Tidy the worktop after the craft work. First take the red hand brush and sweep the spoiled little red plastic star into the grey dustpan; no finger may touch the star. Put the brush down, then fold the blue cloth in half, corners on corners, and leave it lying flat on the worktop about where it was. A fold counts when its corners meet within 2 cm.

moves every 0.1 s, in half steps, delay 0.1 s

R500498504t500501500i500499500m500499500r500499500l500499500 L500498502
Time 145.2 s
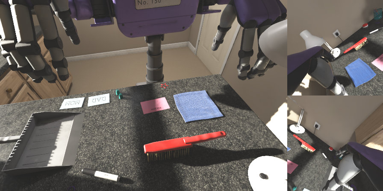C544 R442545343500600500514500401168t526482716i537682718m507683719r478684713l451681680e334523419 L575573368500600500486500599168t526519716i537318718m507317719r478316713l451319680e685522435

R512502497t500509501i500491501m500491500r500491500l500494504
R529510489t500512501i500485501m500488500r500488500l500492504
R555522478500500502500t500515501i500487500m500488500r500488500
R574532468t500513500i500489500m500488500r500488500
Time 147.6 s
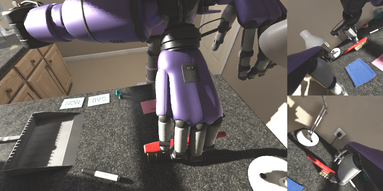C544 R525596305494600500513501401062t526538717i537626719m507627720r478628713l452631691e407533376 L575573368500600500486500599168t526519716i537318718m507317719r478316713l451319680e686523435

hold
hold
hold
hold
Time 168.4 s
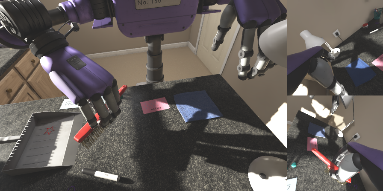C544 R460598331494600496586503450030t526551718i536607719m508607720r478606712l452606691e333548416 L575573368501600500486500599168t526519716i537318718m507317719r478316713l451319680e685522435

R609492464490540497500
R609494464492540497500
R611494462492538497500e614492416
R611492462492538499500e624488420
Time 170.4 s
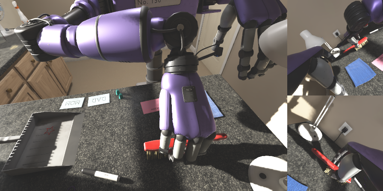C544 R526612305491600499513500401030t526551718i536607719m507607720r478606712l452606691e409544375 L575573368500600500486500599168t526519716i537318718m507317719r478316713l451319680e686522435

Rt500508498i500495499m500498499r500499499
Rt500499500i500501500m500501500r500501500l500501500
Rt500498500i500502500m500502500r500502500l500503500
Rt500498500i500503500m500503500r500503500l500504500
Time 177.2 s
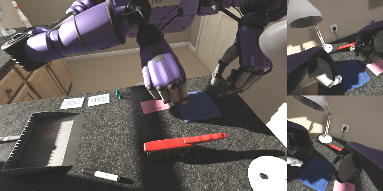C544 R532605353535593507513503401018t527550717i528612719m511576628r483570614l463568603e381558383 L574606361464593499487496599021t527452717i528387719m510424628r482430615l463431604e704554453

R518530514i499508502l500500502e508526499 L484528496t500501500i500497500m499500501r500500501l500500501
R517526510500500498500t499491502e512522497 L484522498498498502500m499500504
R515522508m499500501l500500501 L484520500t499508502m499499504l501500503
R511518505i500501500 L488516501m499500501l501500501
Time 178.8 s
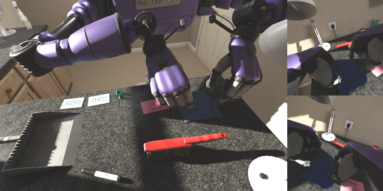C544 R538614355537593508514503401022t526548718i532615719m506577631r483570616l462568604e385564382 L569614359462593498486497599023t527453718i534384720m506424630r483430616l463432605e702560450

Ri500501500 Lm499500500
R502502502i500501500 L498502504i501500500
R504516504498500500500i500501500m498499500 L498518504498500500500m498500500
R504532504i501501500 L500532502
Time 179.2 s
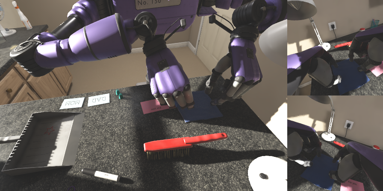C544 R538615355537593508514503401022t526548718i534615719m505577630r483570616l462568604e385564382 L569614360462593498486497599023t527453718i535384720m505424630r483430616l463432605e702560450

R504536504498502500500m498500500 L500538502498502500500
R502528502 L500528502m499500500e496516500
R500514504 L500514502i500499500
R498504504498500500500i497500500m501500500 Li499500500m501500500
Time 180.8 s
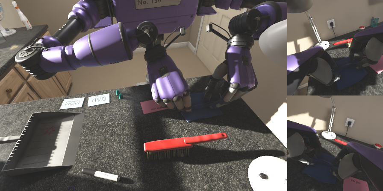C544 R539622355537593506513501401001t528564716i529607718m511577612r483572600l462572591e385570383 L568622359463593497487498599005t527440716i528392718m511424613r483429602l462428592e702564451

R500508502m500500504r500499503 Lm500500504r500500503l501501503
Rt499495501m500500504r500499503l501499503 Lt499504501i499497501m500500504r500501503
Rt499492501i498504501m500499509r500499508l500499503 L500506504t499506501i499497501m500500504r500503505l501503504
Rt499489501i498505501m500500508l501498509 Lt499508501i499496501m500504508r500504506l501503506
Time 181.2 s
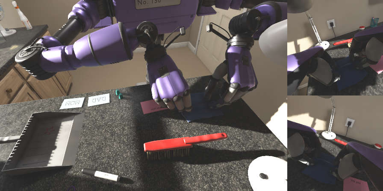C544 R539622355537593506513501401004t528562716i528608718m511577617r483572604l462571594e385570383 L568622359462593497487498599008t527441716i528391718m511423617r483428605l462429595e702564451

Rt498490501m500500505r500499504l501498508 L500506502t499508501m500504508r500503506l501503505
Rt498491501i498506501m500500504r500500504l501499507 Lt498507501i498496501m500501506r500500504l501500503
R500508502t498497501i498505501m499500507r500499505 Lt498502501m500496506r500498505l500499504
Rt499502500i499501500m499500505l500500501 L500506502t499500501i499497501
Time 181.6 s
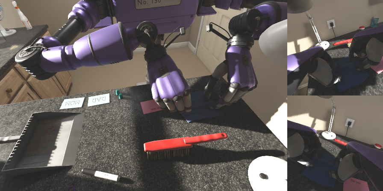C544 R539622355537593506513501401014t527553717i527610718m511576626r483571612l463568604e385570383 L568622359462593497487498599014t527448717i527389719m511427626r483431612l463433601e702564451

Rt500509499i501494499m500501498r500500498l500501496 Lt500493499i501504499m500498499r499499499l500499499
R500508502t501515496i502488497m500499494r500500495l501501495 Lt500486496i501511497m500501494r500500495l501499495
R500506504t500513497i501488497m500500494r500500495l502501496 L500506502t500484496i501514497m500501494r500500495
R500504504t500509498i501492498m500500494r500500495l501501496 Li501509498m500500494r500500495l502499496
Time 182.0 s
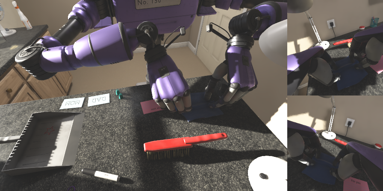C544 R539622355537593506513501401000t528565715i529602716m511575624r483570611l463569600e385570383 L568622359463593497487498599000t528437715i528397717m512425624r483430611l463431600e702564451

R500504504t499504499m500500494r500501495l501501496 Lt500495499i501505499m500500494r500499495l501499496
Rt499504499i500496499m500500495r500501495l501501496 L498502502t500496499i501504499m500500495r500499495l501499496
R502504502t499504499m500500495r499501495l500501496 Lt500496499i500504499m500500495r500499495l500499496
R502506502i500497500m500500495r499501495l500501496 L498504502m500500495r499499495l500499496
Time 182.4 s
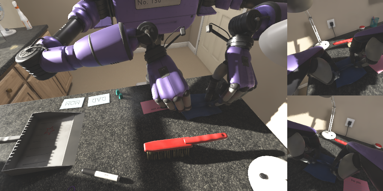C544 R539622355537593506513501401000t528569714i529597715m511576617r483571605l463571595e385570383 L568622359463593497487498599000t528431714i529402716m512425617r483429605l463430595e702564451

Rm500501495r499501495l500501496 Lt499497500i500503500m500499495r499499495l500499496
Rt499502500i500499500r500502497l500501497 Lt499499500i500501500r499498497l500499497
Rt499500501i500501501m500502497r500502498l500501498 Li500501500m499498497r500498498l500498498
Rt499505499i500496499r499503499 Lt500494499i501506499m499498498r500497499
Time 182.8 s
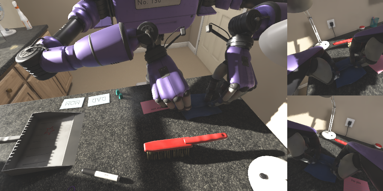C544 R539622355537593506513501401000t528570714i529596716m512577611r483573599l462572590e386570383 L568622359463593497487498599000t528431714i529402716m512423612r483428599l462428590e702564451

Rt499506499i500495499r499503498 L498506502i501506498r499497499
Rt500507498i501494498m500501500 Lt500493498i501507498m500499499r499498499
L498504502t500492498i501508498
R502508502i501493498
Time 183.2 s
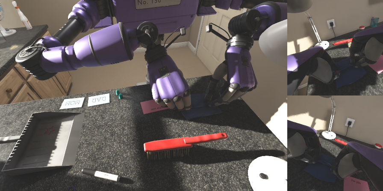C544 R539622355537593506513501401000t528570715i529596716m512579610r482575598l461573589e386570383 L568622359463593497487498599000t528431715i529402717m511421610r482425598l462427589e702564451

hold
Rt499507498 Lt500491497i501509497
R502506504 L496506502r500499499
hold
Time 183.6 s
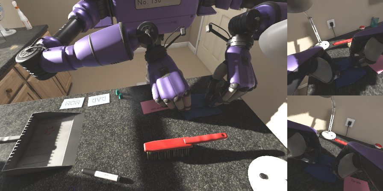C544 R539622355537593506513501401000t528570715i529596716m512579610r482575598l461573589e386570383 L568622359463593497487498599000t528431715i529403717m511421609r482425598l462427589e702564451

Ri501493498 L498504502
Rt500508498
hold
Ri501492498
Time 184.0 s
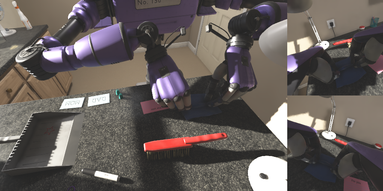C544 R539622355537593506513501401000t528571715i529596717m512579610r482575598l461573589e386570383 L568622359463593497487498599000t528431715i529403717m511421609r483425598l462427589e701564451

hold
Rt499509497
Ri501491497
hold
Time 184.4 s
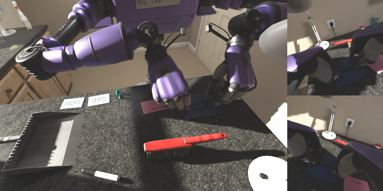C544 R539622355537593506513501401000t528571715i529596717m512579610r482575598l461573589e386570383 L568622359463593497487498599000t528431715i529403717m511421609r483425598l462427589e701564451

hold
hold
hold
hold
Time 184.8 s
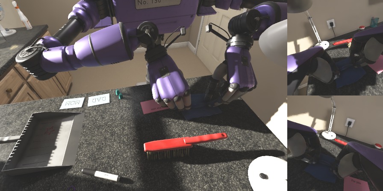C544 R539622355537593506513501401000t528571715i529596717m512579610r482575598l461573589e386570383 L568622359463593497487498599000t528431715i529403717m511421609r483425598l462427589e701564451

hold
hold
hold
hold
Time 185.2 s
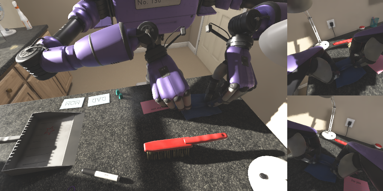C544 R539622355537593506513501401000t528571715i529596717m512579610r482575598l461573589e386570383 L568622359463593497487498599000t528431715i529403717m511421609r483425598l462427589e701564451

hold
hold
hold
hold
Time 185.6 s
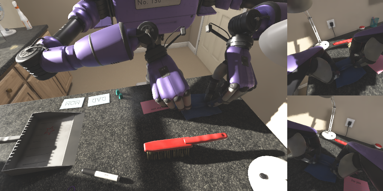C544 R539622355537593506513501401000t528571715i529596717m512579610r482575598l461573589e386570383 L568622359463593497487498599000t528431715i529403717m511421609r483425598l462427589e701564451

hold
hold
hold
hold
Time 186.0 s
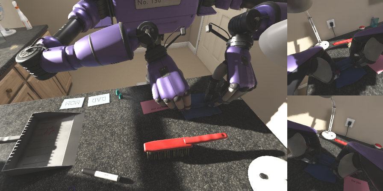C544 R539622355537593506513501401000t528571715i529596717m512579610r482575598l461573589e386570383 L568622359463593497487498599000t528431715i529403717m511421609r483425598l462427589e701564451

hold
hold
hold
hold
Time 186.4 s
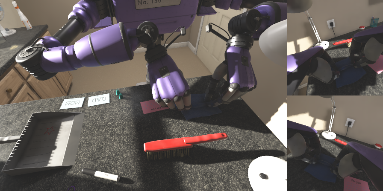C544 R539622355537593506513501401000t528571715i529596717m512579610r482575598l461573589e386570383 L568622359463593497487498599000t528431715i529403717m511421609r483425598l462427589e701564451

hold
hold
hold
hold
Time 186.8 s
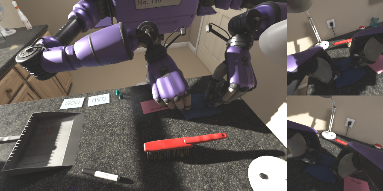C544 R539622355537593506513501401000t528571715i529596717m512579610r482575598l461573589e386570383 L568622359463593497487498599000t528431715i529403717m511421609r483425598l462427589e701564451

hold
R500488502494500499500 L498486502494500499500
R500468500486500498500 L500466498486498498500
R498450496478500497500 L502450496478498497500
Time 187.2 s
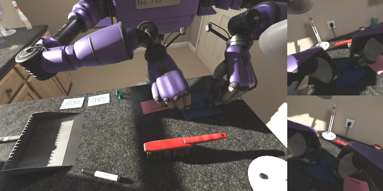C544 R539620355538593503513498401000t528571715i529596717m512579610r482575598l461573589e386570383 L568620359463593494487501599000t528431715i529403717m511421609r483425598l462427589e702564451

R498446496476500497500 L502446496474500495500
R499456490472500497500e498494500 L503456490470500495500
R502470484466500496500e498502502 L502468482468500496500e501518506
R504478482464500496500t501507498 L500478482466502496500e503528510
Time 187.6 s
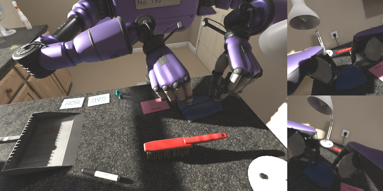C544 R539610351540591485513478403000t527573714i529593716m512579610r482575598l461573589e385567382 L569610355466591475487521597000t528430715i529402717m511421609r483425598l462427589e703564453

R504478482464500496500 L500478482464502496500e499534510
R503484488472500497500t499496503i499505503m499497520r500495518l502495515 L499484488470500497500e501532508
hold
R502500500t500499502i500502502
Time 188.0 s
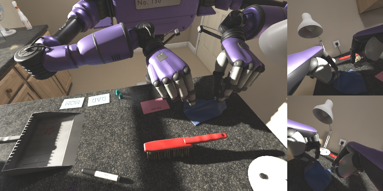C544 R540606346542584465512457411000t526571716i528597719m511576622r482571609l463569598e385569383 L570605350469584456488543590000t528430715i529402717m511421609r483425598l462427589e704568455

Rt500503501i500497501r500500503
R500498502i500495500
Rt500502500i500494500
Rt501507498i502492498m500500498r500500498l500501499
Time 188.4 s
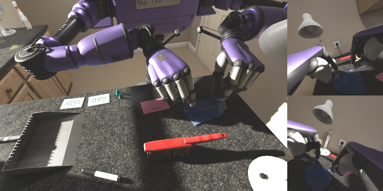C544 R540606346542584465512457411000t526572718i528595720m511576630r482570616l463568604e385569383 L570606350468584456488543590000t528430715i529402717m511421609r483425598l462427589e704569455

Rm500499494r500500495l501501495
R500498504t500503499i500497499r500500495
Rt500503499i500496499m500500496r500501496l501501497
Ri500496499
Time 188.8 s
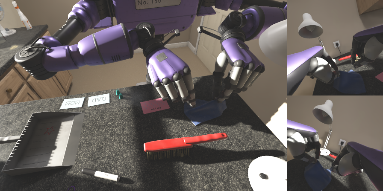C544 R540606346542584465512457410000t526572718i528594721m511575624r483570611l463569600e385569383 L570606350468584456488543590000t528430715i529402717m511421609r483425598l462427589e704569455

Rt500503499i500497499m500501500
Rr500500501l500500501
Rt500503499m500500501
Ri501497499
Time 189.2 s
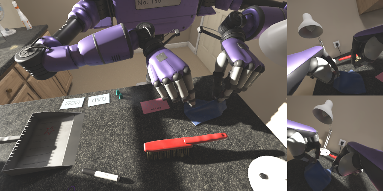C544 R540606346542584465512457410000t526572718i528594720m511576623r483571610l463570600e385569383 L570606350468584456488543590000t528430715i529402717m511421609r483425598l462427589e704569455

Rr500500499l501500500
Rm500500499l501500499
Ri500496499r500501498
Rm500501498r500501498l500500498
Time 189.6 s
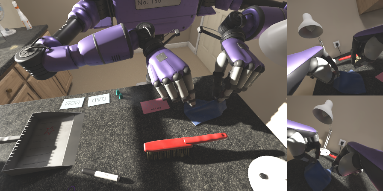C544 R540606346542584465512457410000t526572718i529594720m511576623r483571610l463570599e385569383 L570606350468584456488543590000t528430715i529402717m511421609r483425598l462427589e704569455

Rm500501498r500501498
Ri501497499
Rm500500501r499500500l501500500
Rl501500501
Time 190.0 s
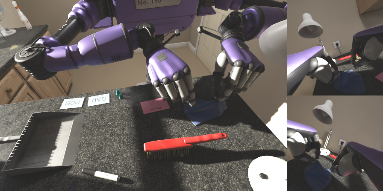C544 R540606346542584465512457410000t526571718i529594720m511577621r483572608l462570598e385569383 L570606350468584456488543590000t528430715i529402717m511421609r483425598l462427589e704569455

Rt500503498m500499500
Rl501500500
Rm500500498r500500499l500500499
Rr500501498l500500498
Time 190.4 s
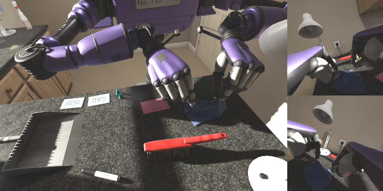C544 R540606346542584465512457410000t526571717i529594720m511576622r482572608l463570598e385569383 L570606350468584456488543590000t528430715i529402717m511421609r483425598l462427589e704569455

Rm500500498
hold
Rr500500499
hold
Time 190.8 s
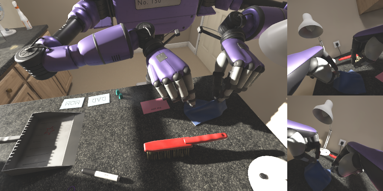C544 R540606346542584465512457410000t526571717i529594720m511576620r482572607l462570597e385569383 L570606350468584456488543590000t528430715i529402717m511421609r483425598l462427589e704569455

hold
Rl501501500
hold
Rt500503499
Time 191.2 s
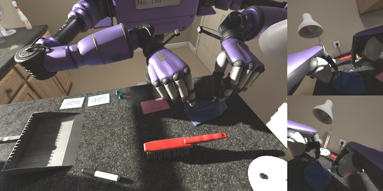C544 R540606346542584465512457410000t526571717i529594720m511576620r482572606l462570596e385569383 L570606350468584456488543590000t528430715i529402717m511421609r483425598l462427589e704569455

hold
hold
hold
hold
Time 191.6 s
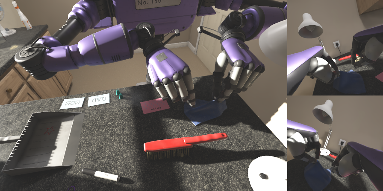C544 R540606346542584465512457410000t526571717i529594720m511576620r482572606l462570596e385569383 L570606350468584456488543590000t528430715i529402717m511421609r483425598l462427589e704569455

hold
hold
Ri500498499
hold
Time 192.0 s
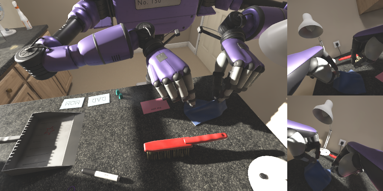C544 R540606346542584465512457410000t526571717i529594720m511576620r482572606l462570596e385569383 L570606350468584456488543590000t528430715i529402717m511421609r483425598l462427589e704569455

hold
hold
Rr501500500
hold
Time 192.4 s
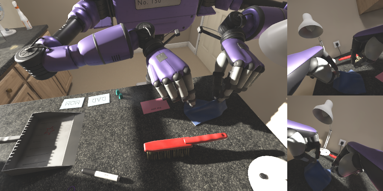C544 R540606346542584465512457410000t526571717i529594720m511576620r482572606l462570596e385569383 L570606350468584456488543590000t528430715i529402717m511421609r483425598l462427589e704569455

hold
hold
Rt500502499r499500500
hold
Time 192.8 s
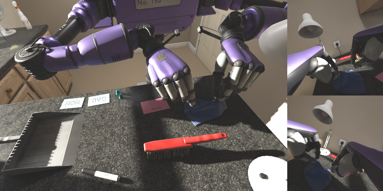C544 R540606346542584465512457410000t526571717i529594720m511576620r483572606l463571596e385569383 L570606350468584456488543590000t528430715i529402717m511421609r483425598l462427589e704569455

hold
hold
hold
R502500502504500500500 L500500502502500500500
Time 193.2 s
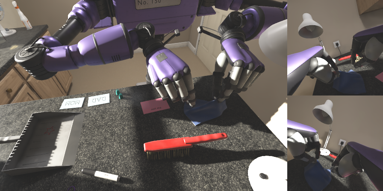C544 R540606346542584465512457410000t526571717i529594720m511576620r483572606l462571596e385569383 L570606350468584456488543590000t528430715i529402717m511421609r483425598l462427589e704569455

R506504501510500501500t500495500i500505500m500500502r500500502l500499502 L502502502506500501500
R508506499518500502500t500482501i498519502m500499505r500498505l500498504 L504504500510500501500
R510510499522500503500t500476501i498519500m500498507r500498508l500498507 L504506500514500502500
R510508501524500503500t500480500i498520500m500499506r500498505l501498505 L504506500516500502500
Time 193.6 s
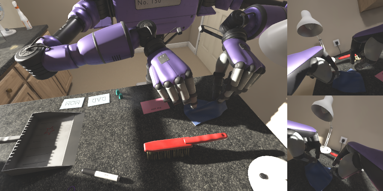C544 R541608346541587474512466407006t526559717i528606721m511576624r483571610l462569600e386569382 L570607350468586460488538592000t528430715i529402717m511421609r483425598l462427589e704568455

R510508501526500503500m500500504r500500504l501500503e513488493 L504506500518500502500
R510506499524500503500t500497500m500501503e515486494 L506506501518500502500
R510508499524500503500 L506508501516500502500
R510510499522500503500 L504506500514500502500
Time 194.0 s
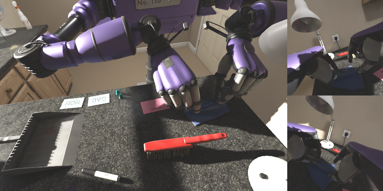C544 R543611347539592491513485402027t526544717i527620720m511575630r483570615l463568604e389565381 L571610350466590472487525596000t528430715i529402717m511421609r483425598l462427589e704565454

R508510499520500502500t500501500 L502504500512500501500
R506508501516500502500m499501500 L502502500510500501500
R504502500512500501500 L502502502506500501500
R502498502 L500500502502500500500
